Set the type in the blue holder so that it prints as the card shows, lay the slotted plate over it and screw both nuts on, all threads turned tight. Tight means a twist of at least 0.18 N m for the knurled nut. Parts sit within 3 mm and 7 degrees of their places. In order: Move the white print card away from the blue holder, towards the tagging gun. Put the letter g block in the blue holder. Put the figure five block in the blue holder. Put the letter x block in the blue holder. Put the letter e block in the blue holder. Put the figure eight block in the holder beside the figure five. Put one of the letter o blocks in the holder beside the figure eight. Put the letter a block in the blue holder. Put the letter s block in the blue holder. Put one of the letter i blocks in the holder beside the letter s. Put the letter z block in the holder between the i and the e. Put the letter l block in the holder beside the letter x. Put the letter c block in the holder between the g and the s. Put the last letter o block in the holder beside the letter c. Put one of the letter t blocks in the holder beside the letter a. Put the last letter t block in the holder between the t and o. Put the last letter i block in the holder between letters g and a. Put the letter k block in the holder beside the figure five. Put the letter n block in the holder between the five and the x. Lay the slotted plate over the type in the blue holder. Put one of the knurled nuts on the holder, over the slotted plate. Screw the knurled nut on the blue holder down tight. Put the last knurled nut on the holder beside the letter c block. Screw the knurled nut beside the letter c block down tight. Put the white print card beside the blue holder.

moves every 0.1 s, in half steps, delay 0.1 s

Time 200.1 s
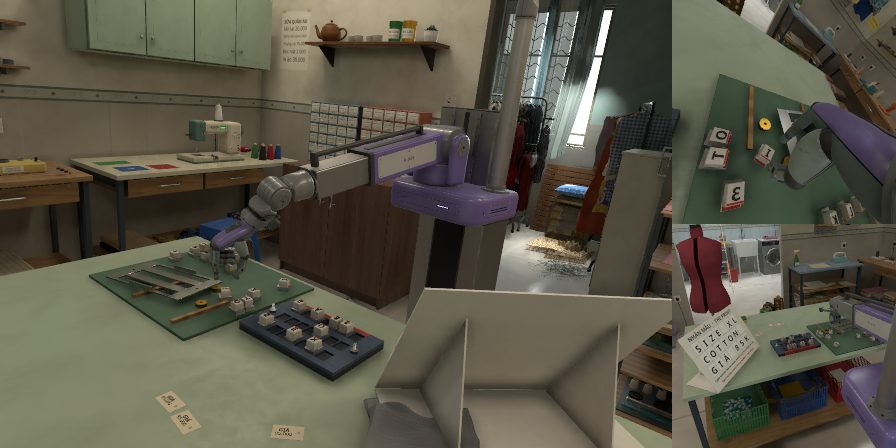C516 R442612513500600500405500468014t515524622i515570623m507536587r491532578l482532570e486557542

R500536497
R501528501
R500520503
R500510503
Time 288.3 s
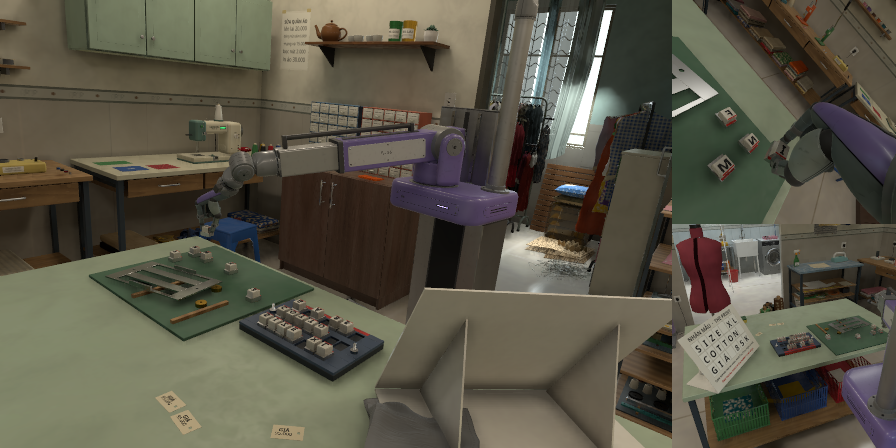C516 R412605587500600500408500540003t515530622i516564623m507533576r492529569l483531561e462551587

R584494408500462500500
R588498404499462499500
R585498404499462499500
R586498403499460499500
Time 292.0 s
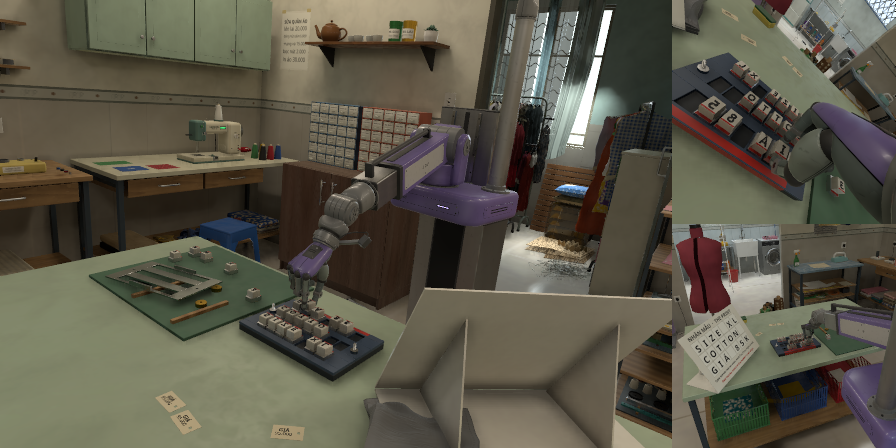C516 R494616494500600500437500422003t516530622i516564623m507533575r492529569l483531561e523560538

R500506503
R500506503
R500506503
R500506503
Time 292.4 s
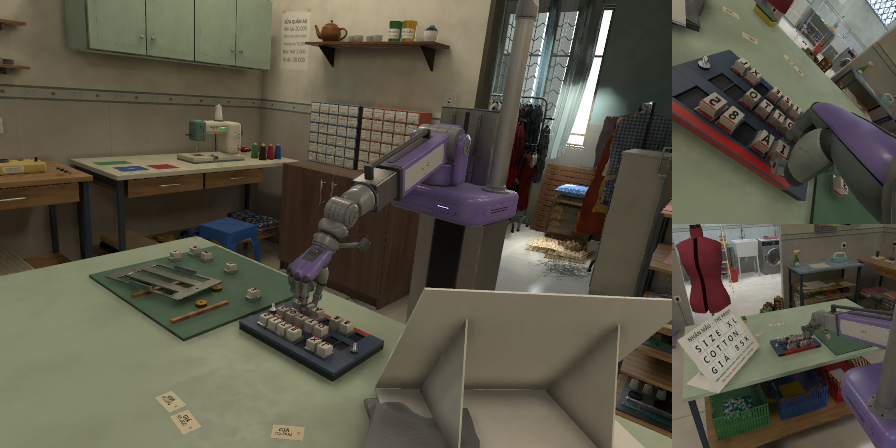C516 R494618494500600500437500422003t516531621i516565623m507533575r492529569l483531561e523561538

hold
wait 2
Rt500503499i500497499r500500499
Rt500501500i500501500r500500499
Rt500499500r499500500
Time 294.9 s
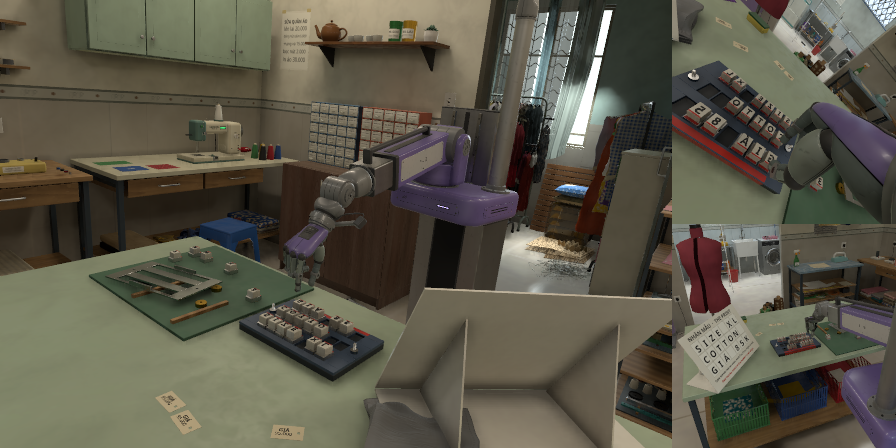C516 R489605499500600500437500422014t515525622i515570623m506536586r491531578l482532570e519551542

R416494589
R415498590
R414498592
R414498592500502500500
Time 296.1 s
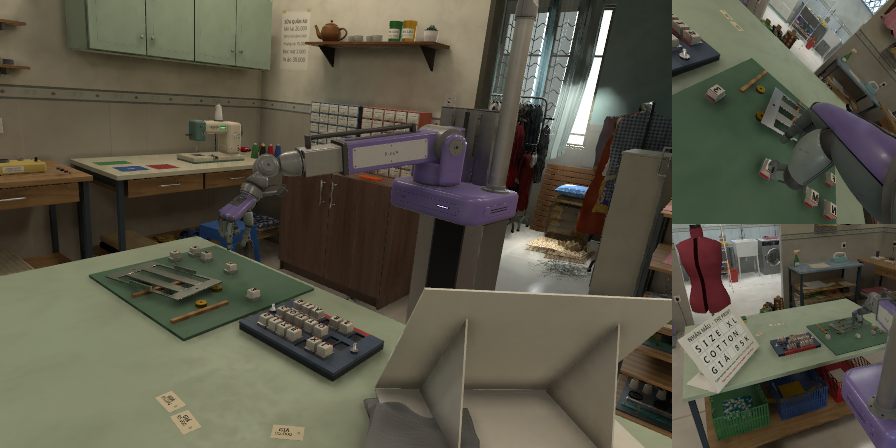C516 R439605552500600500437500423013t515525622i515570623m506536586r491531578l482532570e476551586

R493530510
R500514503
hold
hold
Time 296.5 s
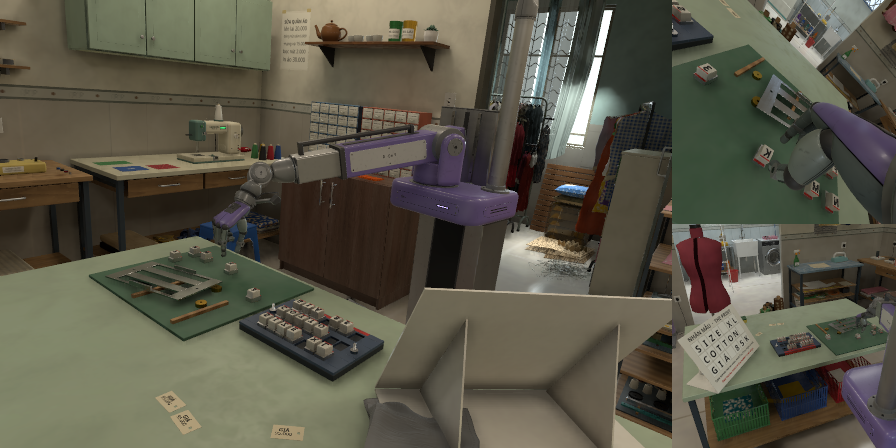C516 R435611556500600500437500423013t515525622i515570623m506536586r491531578l482532570e473556588

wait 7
R503498500
hold
hold
hold
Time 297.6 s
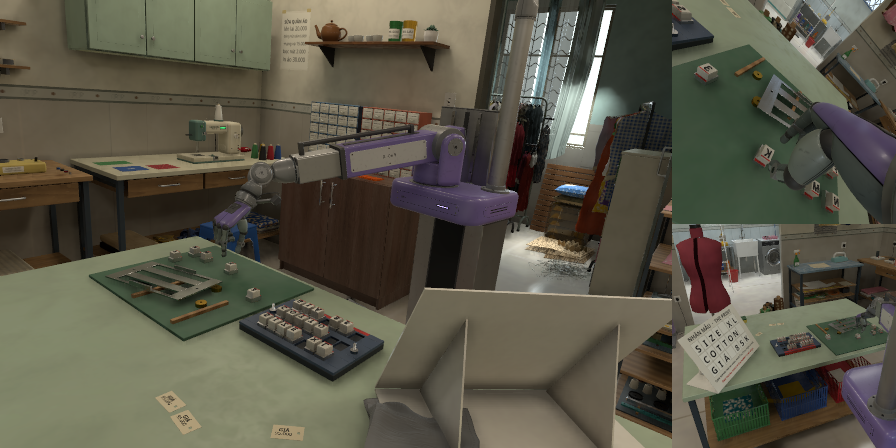C516 R436611555500600500437500423013t515525622i515570623m506536586r491531578l482532570e473556588

R504514496
R506530491
R504538493
R503536497
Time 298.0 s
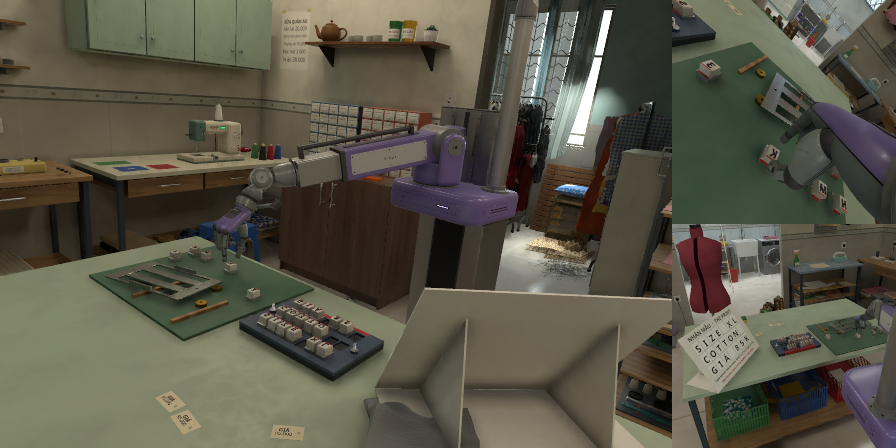C516 R436615554500600500437500423013t515525622i515570623m506536586r491531578l482532570e474559587

R501530501
R501520501
hold
R501502501
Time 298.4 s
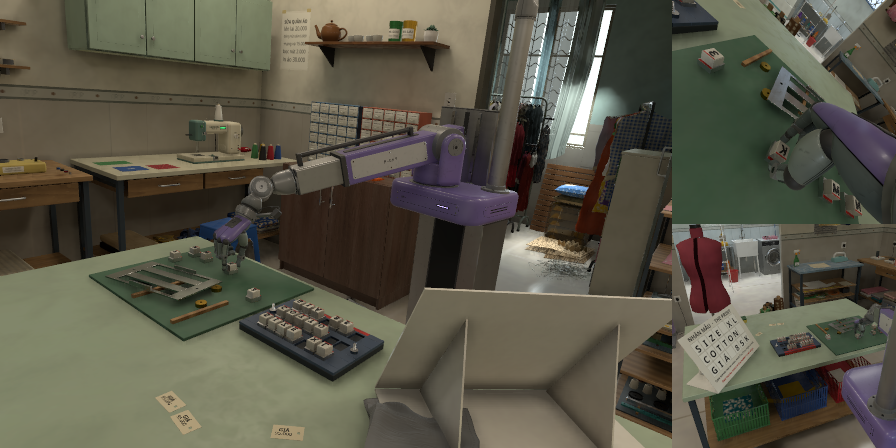C516 R436621554500600500437500423013t515525622i515570623m506536586r491531578l482532570e474564587

hold
Rt500503500
Rt500504500i500497500
Ri500493500
Rt499504500i500492499
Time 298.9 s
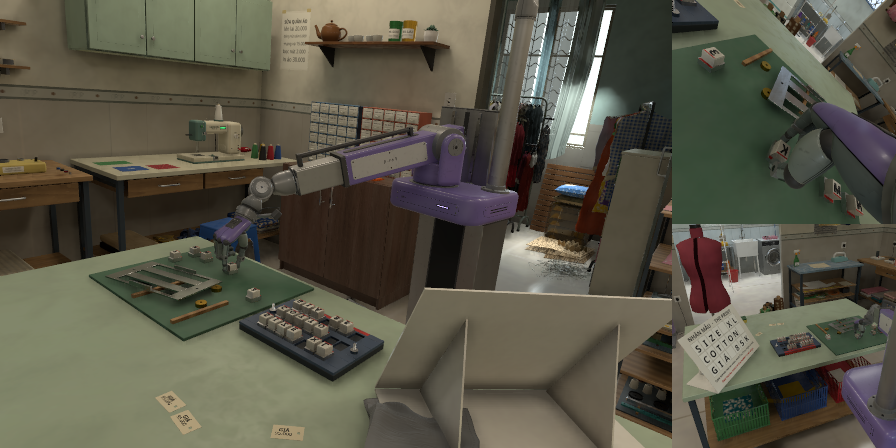C516 R436621554500600500437500423010t515528622i516569623m506536586r491531578l482532570e474564587

Rt500503500i500498500
Rt500501500i500503500
Rt500503499i500499500m500500499r500500498l500501499
Rt500505498i500495499m500498496r500499496l501500497
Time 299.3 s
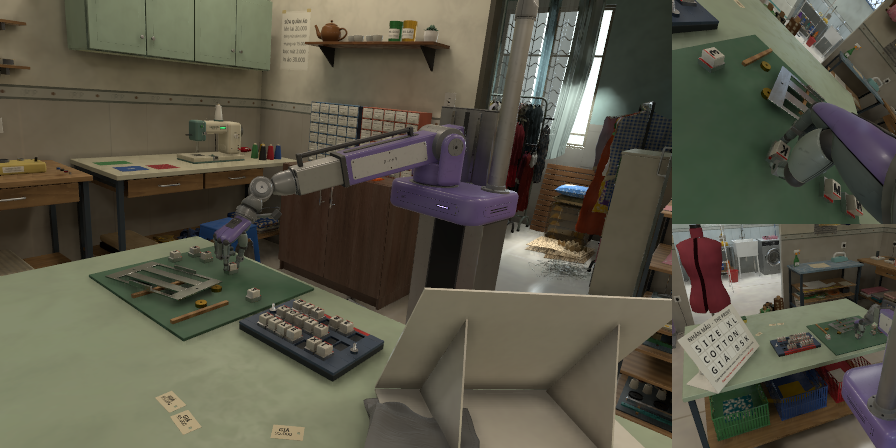C516 R437621554500600500437500423007t515529622i515567623m506536586r491531578l482532570e474564587

R500490500t501506499i501493499l502499496
R500474500m500498496r500499496l502499496
R501456501m501498496r500499496l501499496
R501440501m501499496r500499496
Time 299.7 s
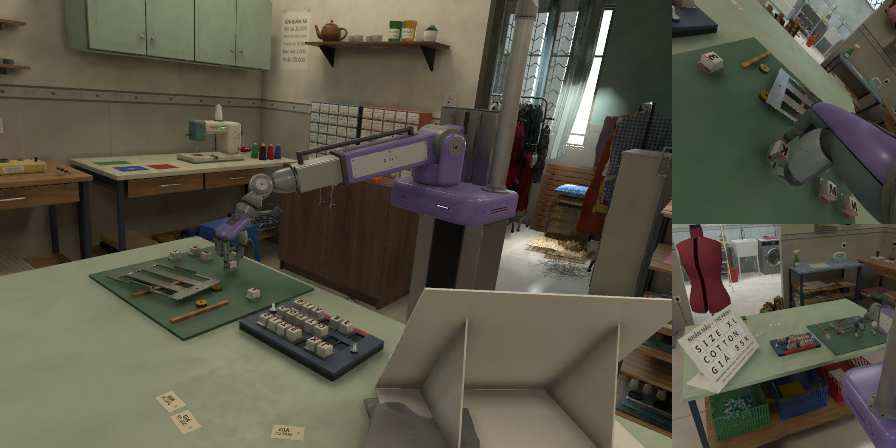C516 R436618554500600500437500423004t515531622i516565623m506534582r492530574l483531565e474562587

R501444501t500505498m500499496r500499496l501500498
hold
R501492501m500500497r500500496l501501499
hold
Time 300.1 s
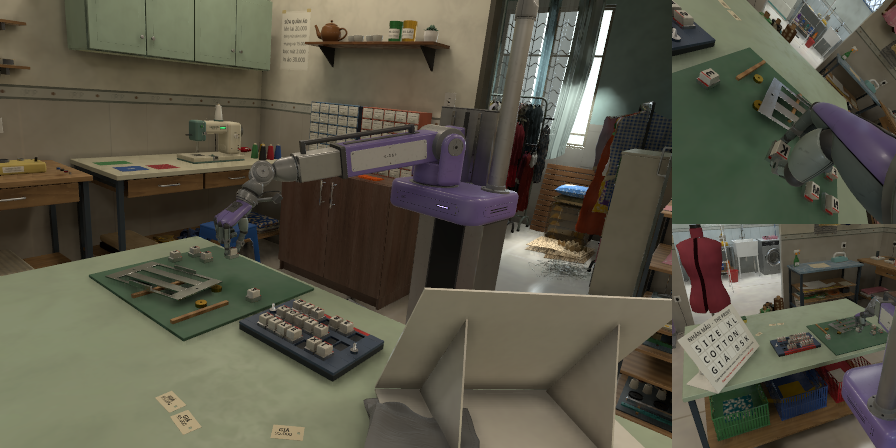C516 R437610554500600500437500423003t515531621i516565623m506533578r492529571l483531562e474555587

R499498501
hold
hold
R513484490
R525470477
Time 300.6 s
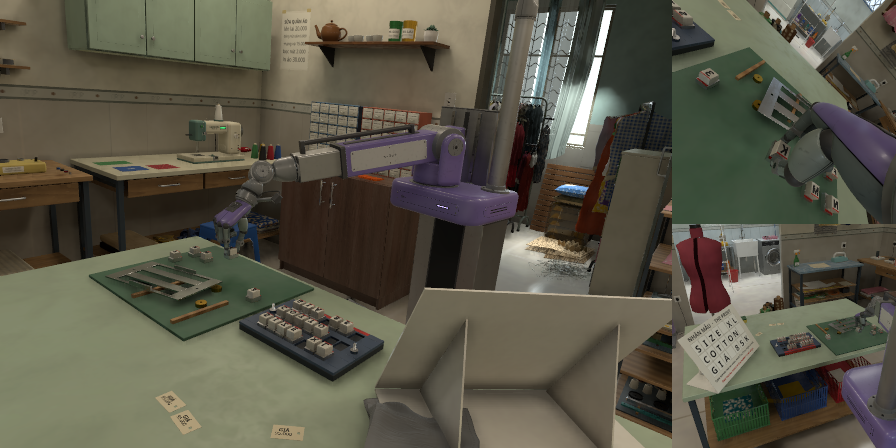C516 R436609554500600500437500423003t515531621i516565623m507533576r492529570l483531561e474555587

R549470455
R568480435
R584490422
R592496414
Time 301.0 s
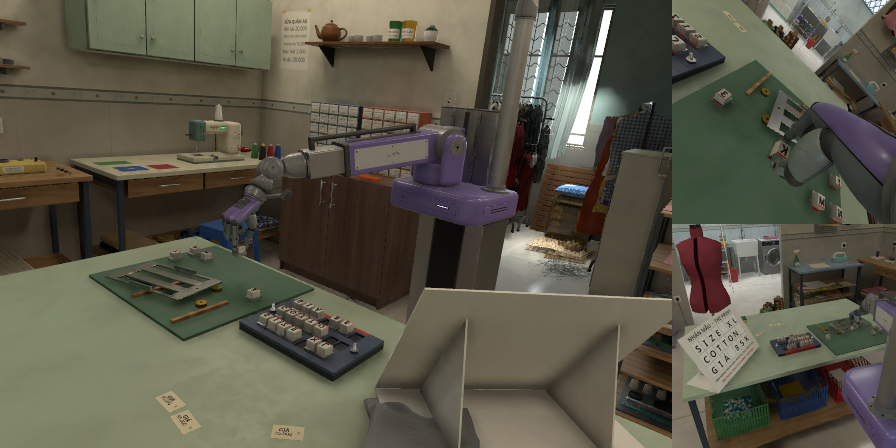C516 R445605545500600500437500423003t515531621i516565623m507533576r492529570l483531561e483550580

R596498410
R595498408
R594498410
R592498411
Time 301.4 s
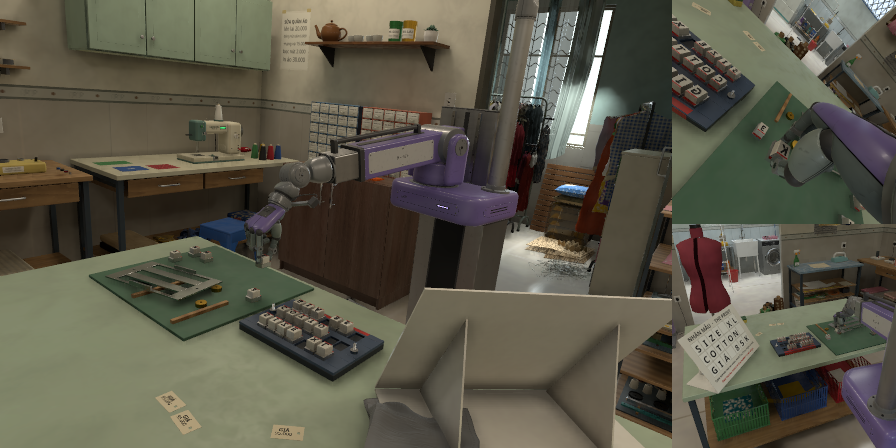C516 R465604527500600501436500423003t515531621i516565623m507533576r492529570l483531561e500550565

R595498411499502499500
R595498411
R595498411
R594498410
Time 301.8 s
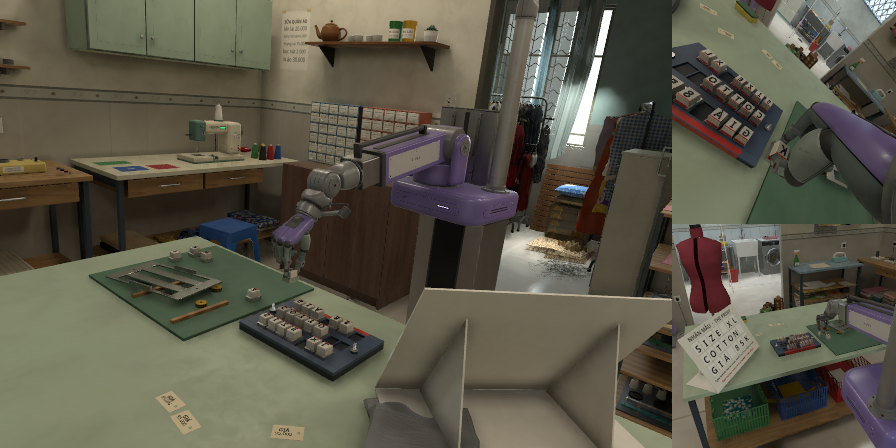C516 R484604508500600501436500424003t515531621i516565623m507533576r492529570l483531561e516550550

R594498410
R594498412
R594500412
R589504414
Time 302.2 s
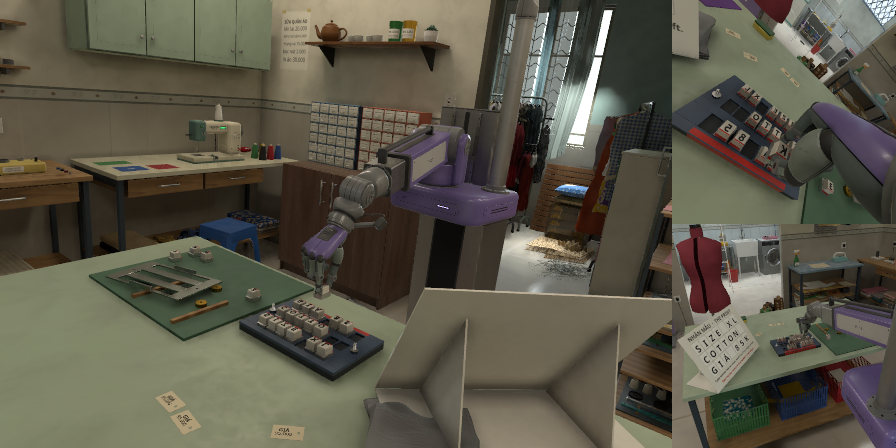C516 R504604489500600501436500424003t515531621i516565623m507533576r492529570l483531561e531550534

R577522427
R559542445
R534548471
R511542491
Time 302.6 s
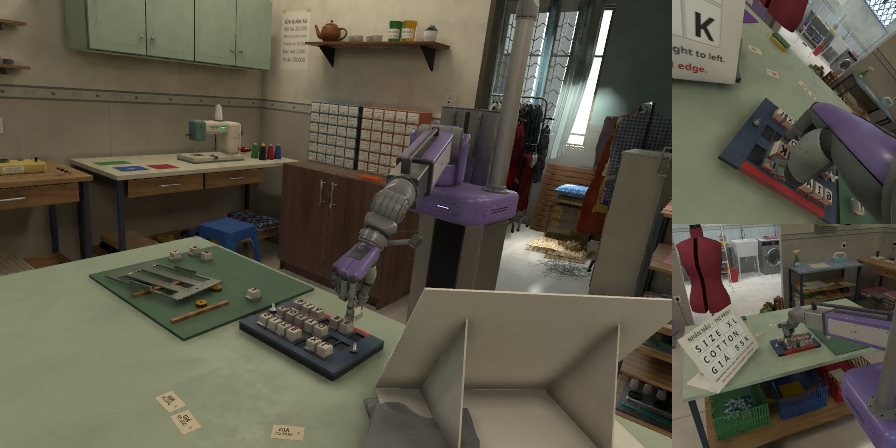C516 R520609473500600501436500424003t515531621i516565623m507533576r492529570l483531561e544554520

R501526501
hold
hold
hold
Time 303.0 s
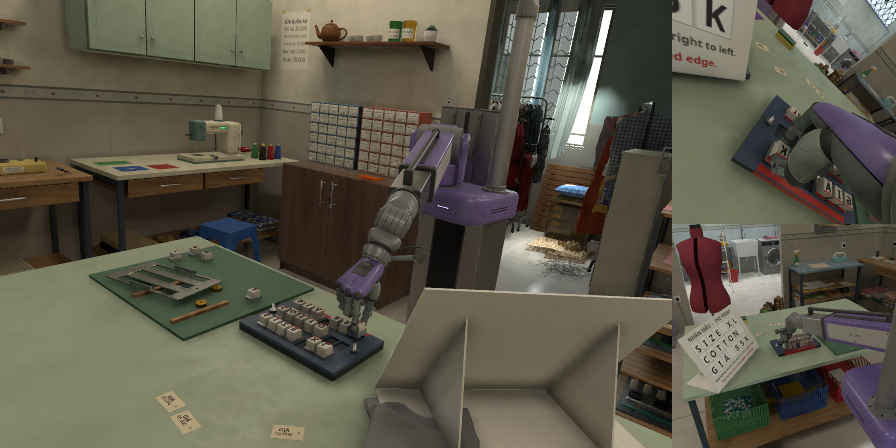C516 R522615471500600500436500423003t515531621i516565623m507533576r492529570l483531561e545559518

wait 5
R497496503
Rt501505499i500495499r500500497
hold
hold
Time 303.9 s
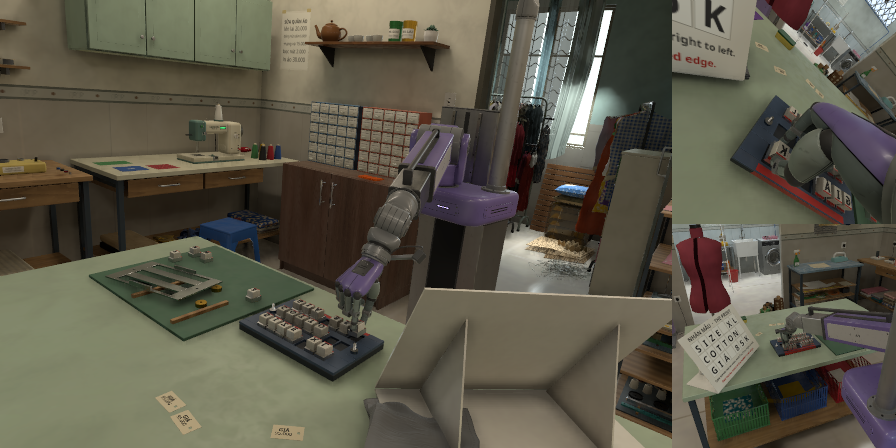C516 R521615472500600500436500423003t515531621i516565623m507533576r492529569l483531561e545559518

hold
R500502503
R499506501
R499508501
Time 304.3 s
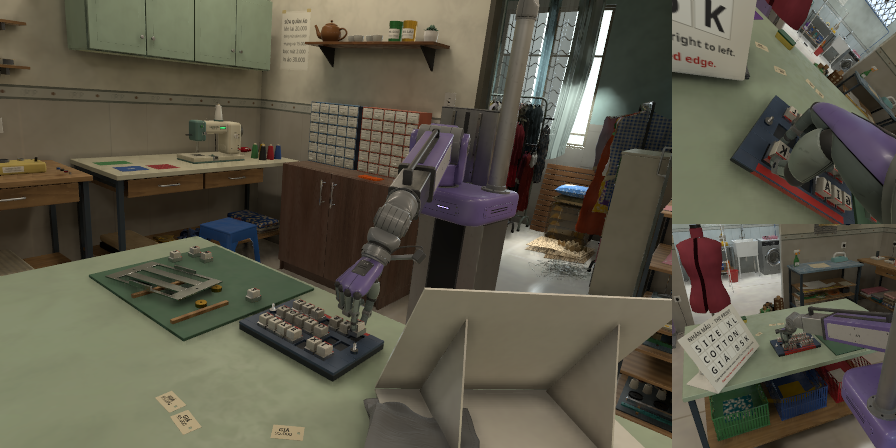C516 R522615472500600500436500423003t515531622i515565623m507533576r492529569l483531561e545559518

R499506501
R500506503
R500506503
R500506503
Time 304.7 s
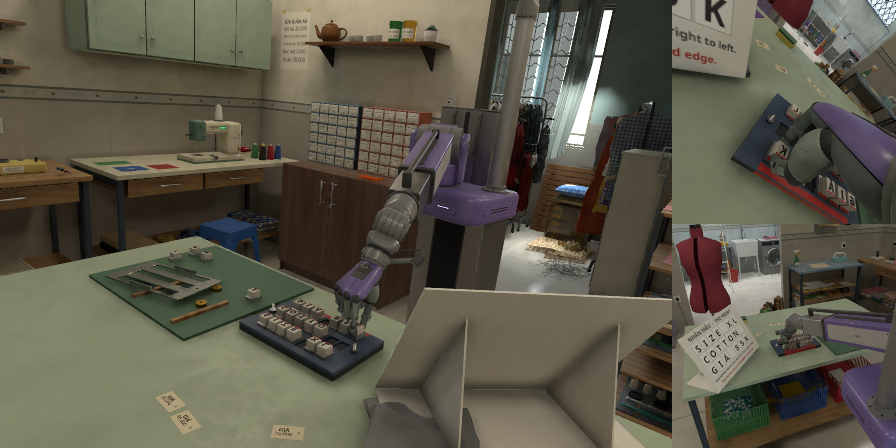C516 R521617472500600500436500423003t515531622i515565623m507533576r492529569l483531561e545561518

R501504501
hold
hold
R499500501
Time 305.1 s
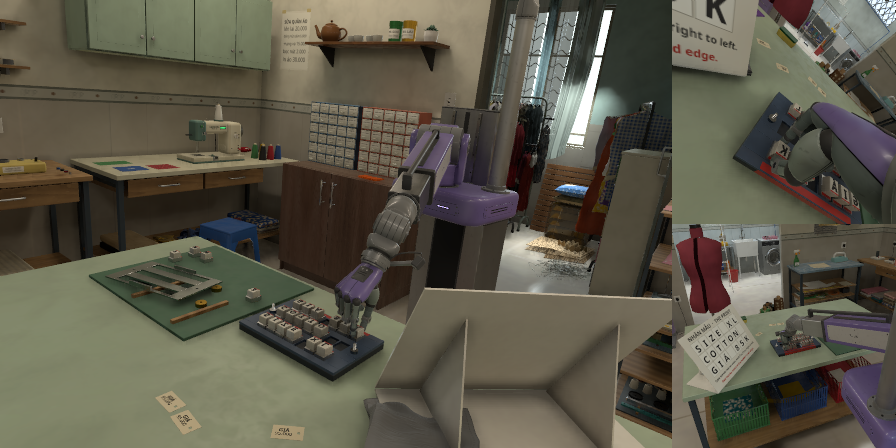C516 R521619471500600500436500423003t515531622i515565623m507533576r492529569l483531561e545562518

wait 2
Rt501504499i501496500r500500499l501500500
Rt500501500i500499500l500500501
R500498503t500499500i500501500r499500500l500500501
Rr499500500l500500501
Rt500499500i500501500r500500499
Rt500499500i500501500r500500499l501500500
Rt500497500i500503500
Rt500498500i500502500
Rt500497500i500502500m500501503r500500502l500500502
Rt500497500m500502504r500500504l500500505
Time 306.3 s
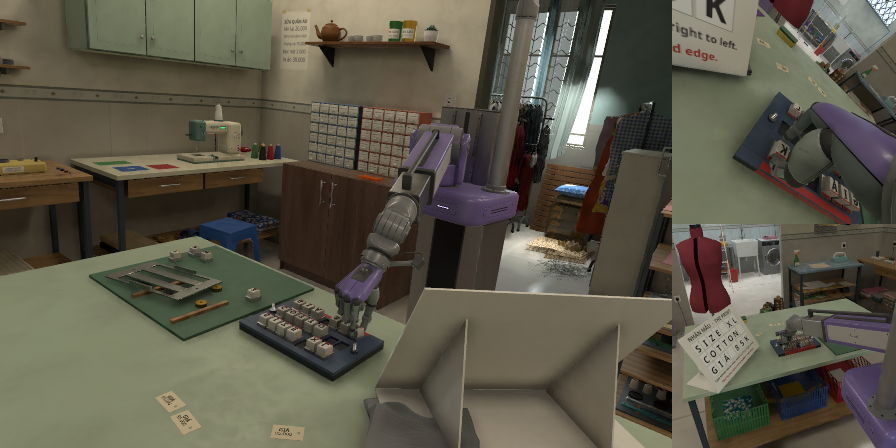C516 R522619472500600500436500423008t515527622i515568623m507533576r492529569l483531561e545562518

Rm500502505r500500505l500500505
Ri500501500r500500504l500500505
Rm499501503r500501503l500500504
Rm499501503
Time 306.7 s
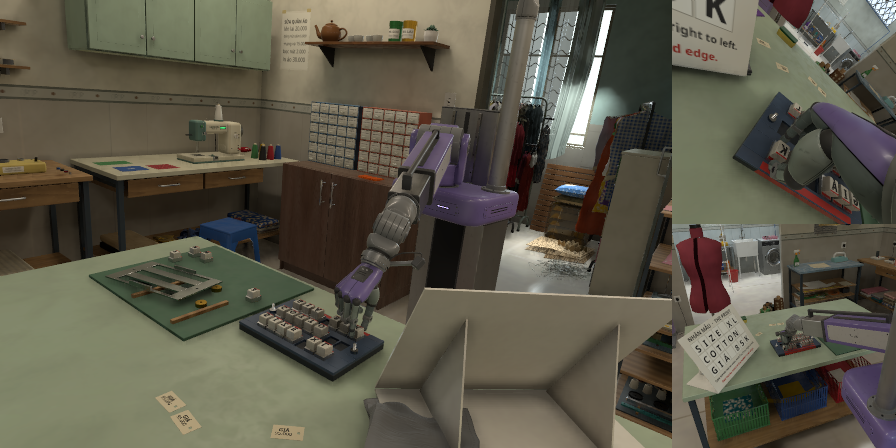C516 R522619472500600500436500423013t515525622i515570623m507535581r492529575l483531566e545562518

Rr499501502l500501502
R499496501m500501502l500501502
R499494501m500500502r500501501
R499490501m500500502l500501502
R500482503
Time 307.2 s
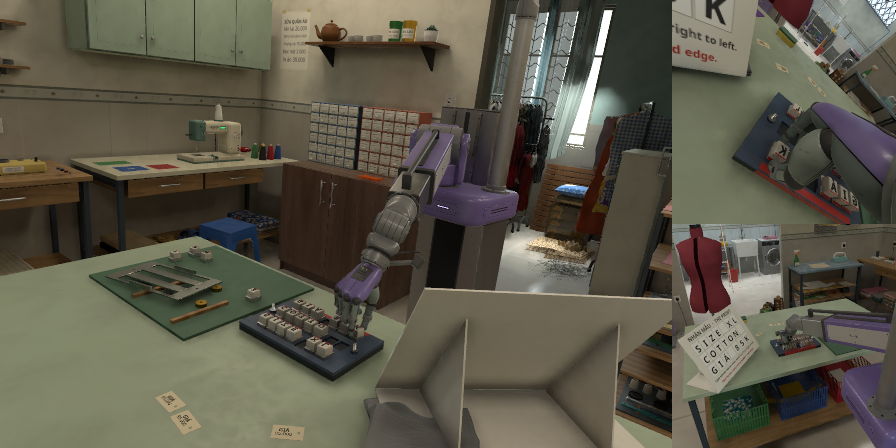C516 R521618471500600500436500423013t515525622i515570623m506536585r491531578l482531569e545562518

R500470503m500500502
R500460503m500500501
R493454507
R482450519
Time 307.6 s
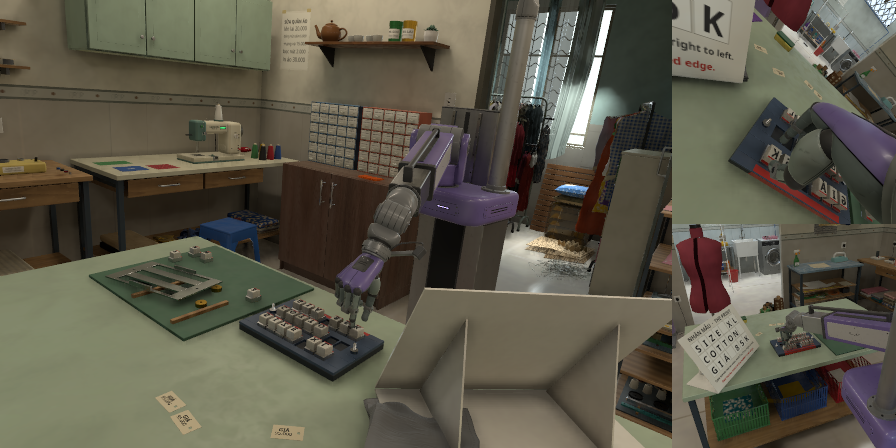C516 R521612472500600500436500423013t515525622i515570623m506536587r492532578l482532570e545557519

R458452540
R436460563
R418476579
R409490588
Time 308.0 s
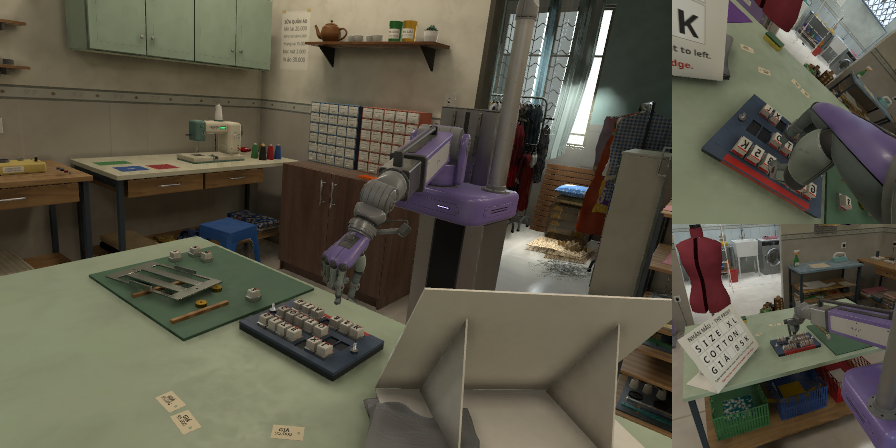C516 R511603481500600500436500423013t515525622i515570623m506536587r492532578l482532570e538550526

R402498592
R401498593
R402498592
R404498593
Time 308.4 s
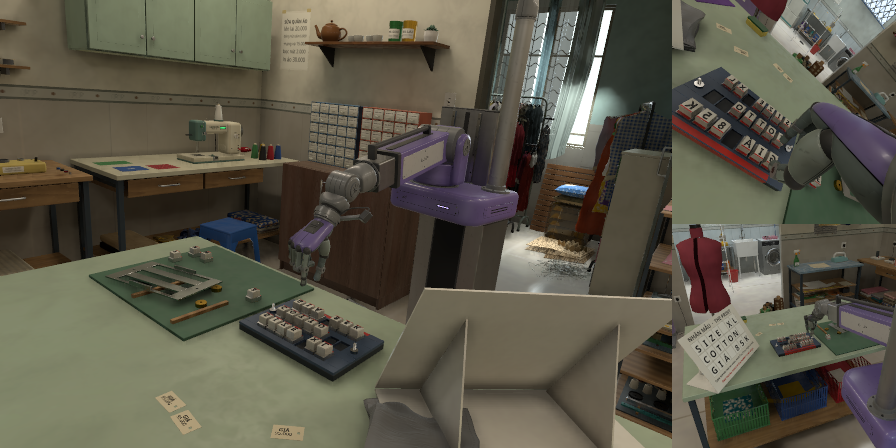C516 R491603500501600500436500423013t515525622i515570623m506536587r492532578l482532570e523549542

R404500593
R404500593
R401498593
R401498593
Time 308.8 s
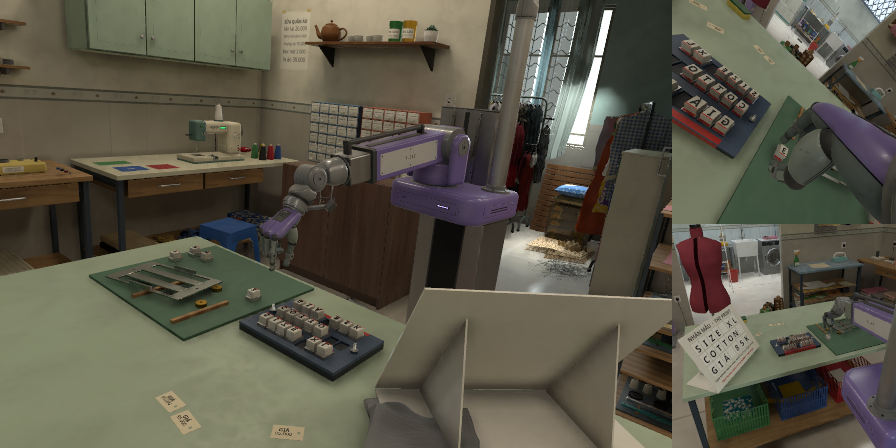C516 R471603519501600500436500423013t515525622i515570623m506536587r492532578l482532570e506549557

R402498592
R404498593501500501500
R404498593
R404498590
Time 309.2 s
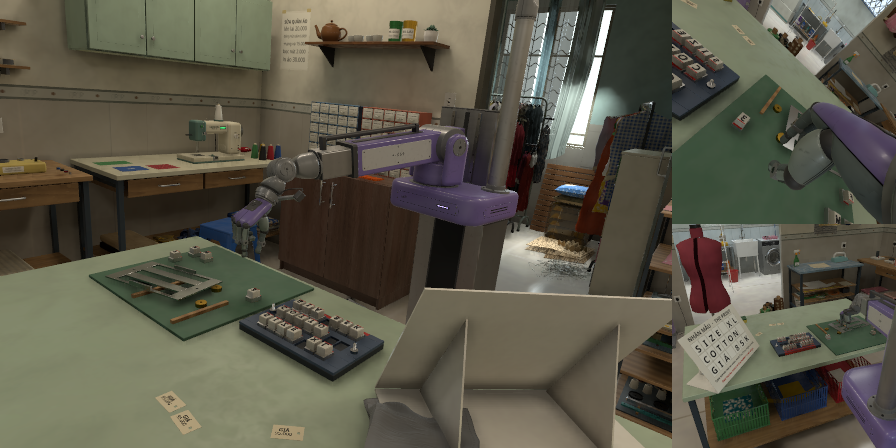C516 R450603538500600500436500423013t515525622i515570623m506536587r492532578l482532570e489549572

R404498590
R404498590
R405498592
R405500592
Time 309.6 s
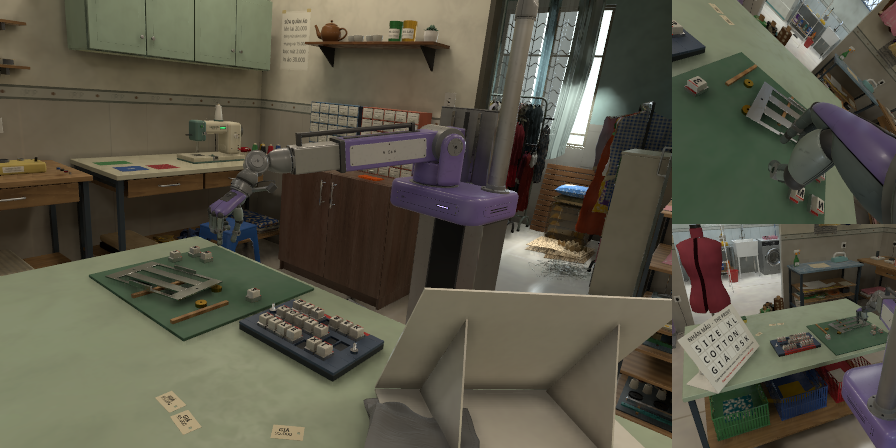C516 R430603557500600500436500423013t515525622i515570623m506536587r492532578l482532570e470549587

R404500593
R406502590
R415512582
R429526567
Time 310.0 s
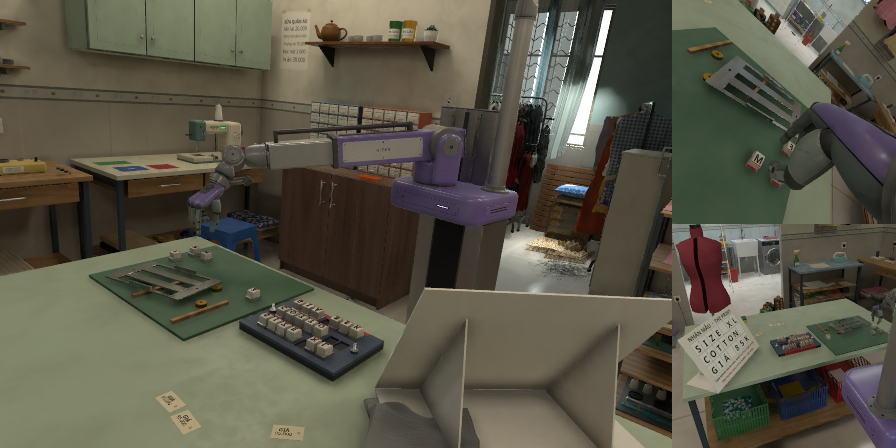C516 R410603576501600500436500423013t515525622i515570623m506536587r492532578l482532570e452550602

R455536543
R479538521
R496524507
R501508501
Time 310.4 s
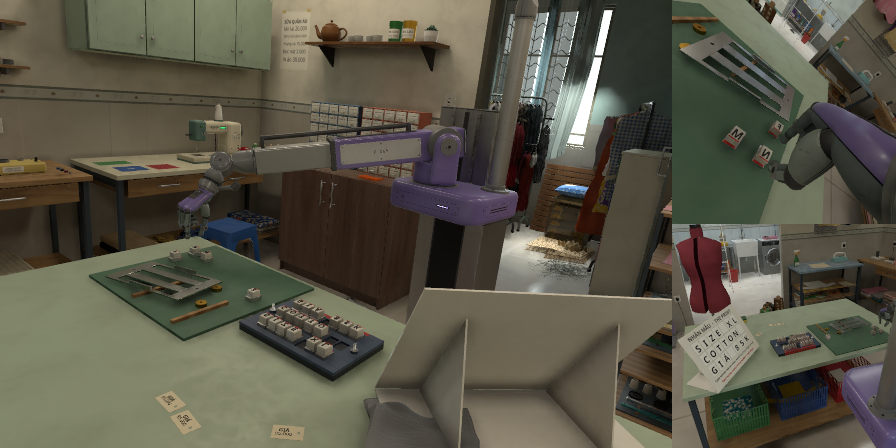C516 R402611584500600500436500423013t515525622i515570623m506536587r492532578l482532570e441555611

hold
R501498499500498500500
hold
hold
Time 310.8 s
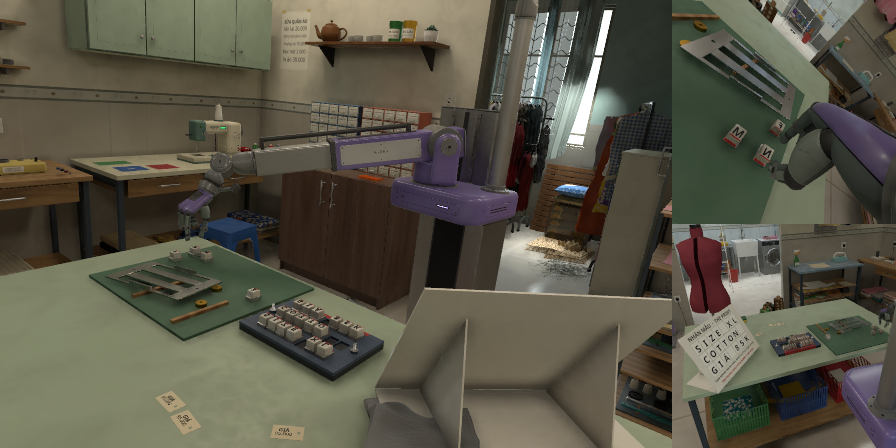C516 R402611583500600500437500423013t515525622i515570623m506536587r492532578l482532570e441557611

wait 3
R503498500
hold
R503498500
hold
hold
R506512494
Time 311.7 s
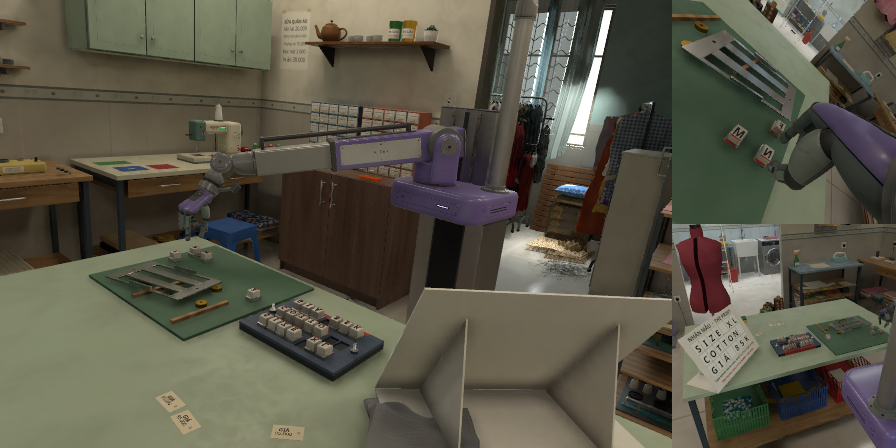C516 R402611583500600500437500423013t515525622i515570623m506536587r492532578l482532570e441557611

R508528491
R507536493
R503534497
R501528499
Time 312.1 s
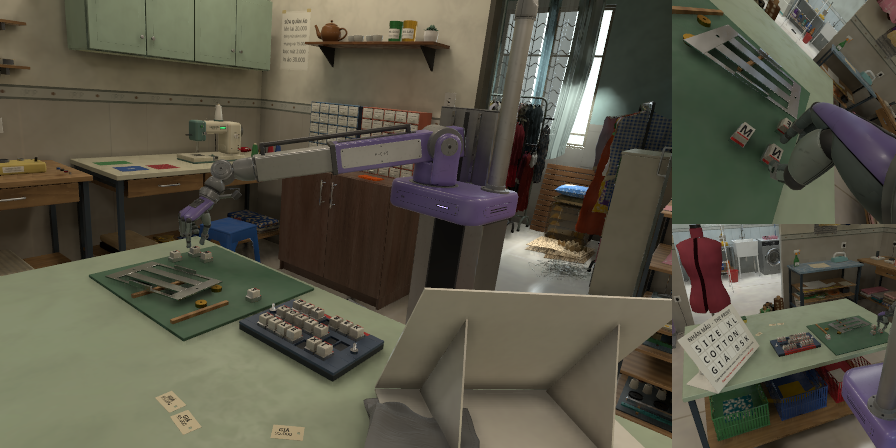C516 R403617582500600500437500423013t515525622i515570623m506536587r492532578l482532570e442561609

R501520501
R501510501
hold
hold
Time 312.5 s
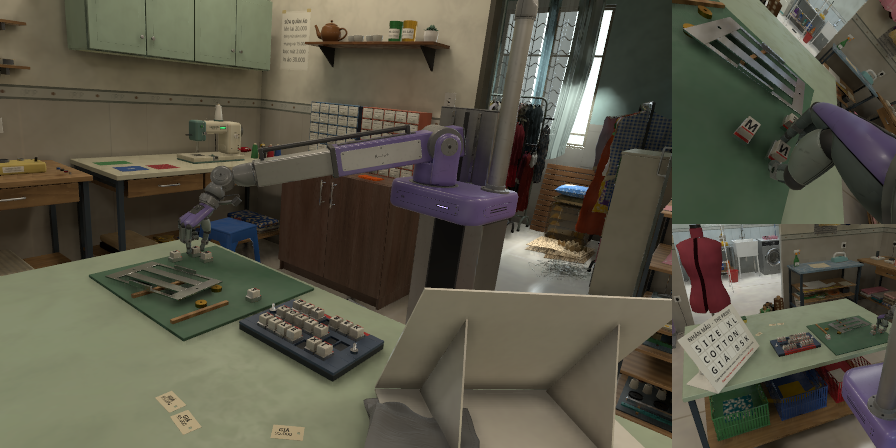C516 R403621582500600500437500423013t515525622i515570623m506536587r492532578l482532570e442565609

Rt500503500i500498500
Rt500505500i500496500
hold
Rt500504500i500496499
Rt500504500i500495499
Rt500499500i499500500
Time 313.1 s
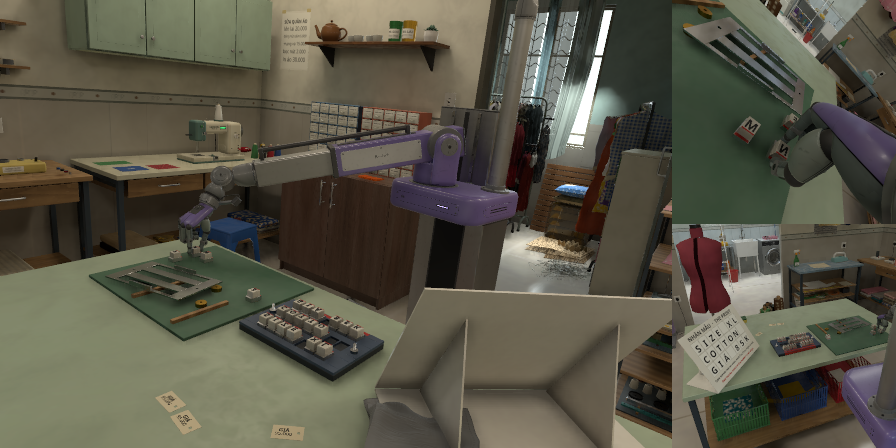C516 R403621582500600500437500423007t515529622i515566623m506536587r492532578l482532570e442565609

Rt500504499i500496500m500499498r500499498l500500499
Ri501495499m500498496r500499496l501499497
R501490501t501506498i501494499m500498496l501499496
R501474501i501494499m500498496r500499496l501499496
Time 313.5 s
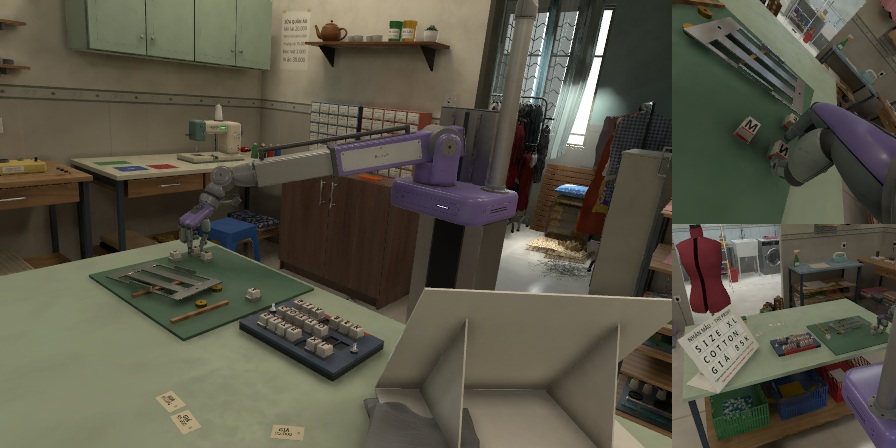C516 R403621582500600500437500423005t515530622i515565623m506535585r492531577l482532569e442565609

R501454501m500498496r500499496l501499496
R501438499m501499496r500499496l501500497
R501446499t500506499m501499496r500499496l501500497
R501470501
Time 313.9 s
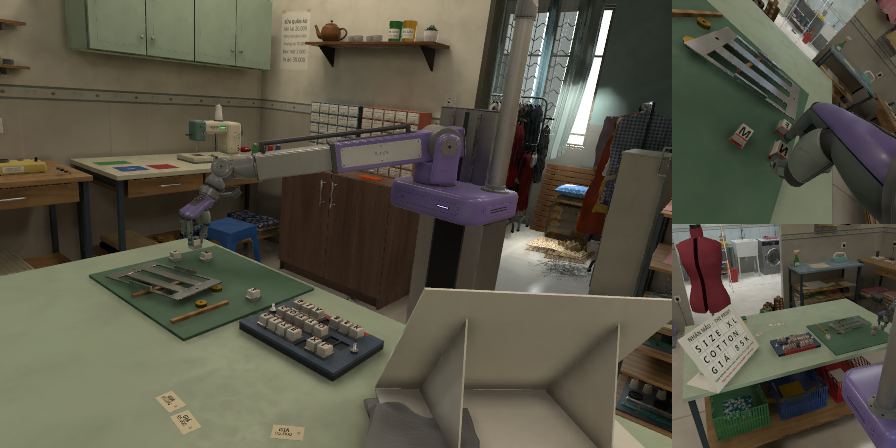C516 R403613582500600500437500423003t515530621i516565623m506533580r492530572l483530564e442558609

R501492501m500500497r500500496
hold
hold
R510482490
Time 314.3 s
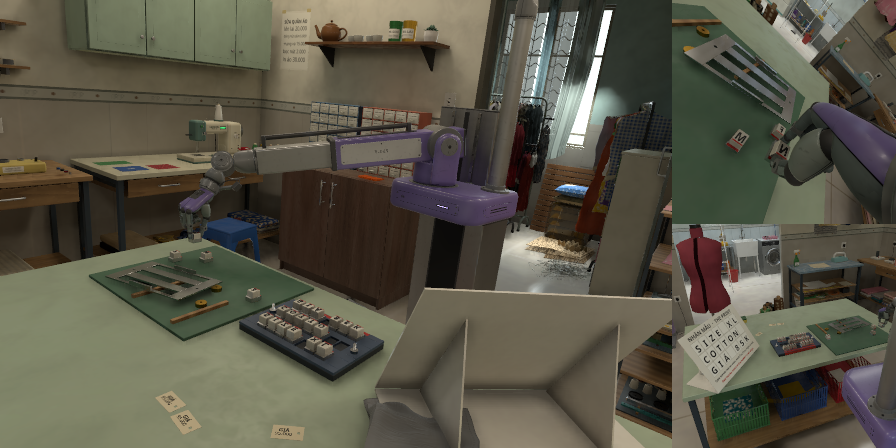C516 R403609582500600500437500423003t515531622i516565623m507533576r492529569l483531561e442555609

R524470476
R545470454
R561480434
R577488416
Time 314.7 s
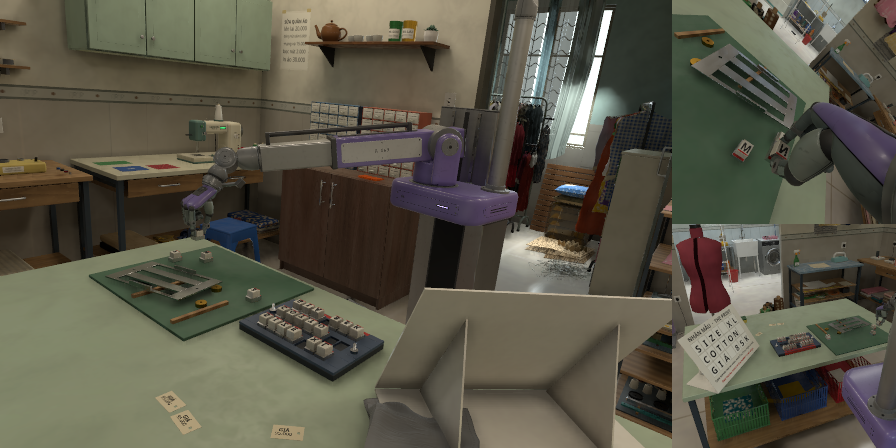C516 R408605577500600500437500423003t515531622i516565623m507533576r492529569l483531561e447552605

R584494408
R588498407
R588498407
R586498405
